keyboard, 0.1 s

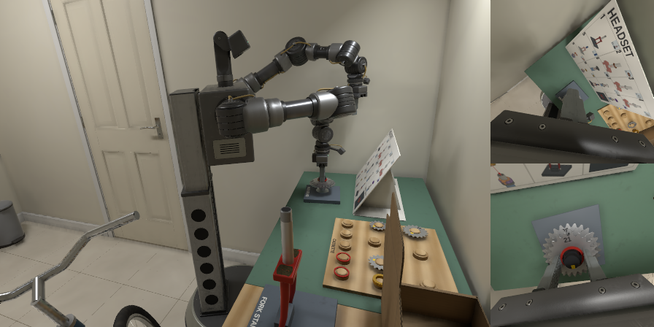R 313 533 1232, 0 100 -1, -29 -1 -96, 42. L 488 266 1348, 0 100 0, 35 0 -94, 0. Base. Camera 1390, -3 33 94, 100 8 0

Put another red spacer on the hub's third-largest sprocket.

R> f2 x11
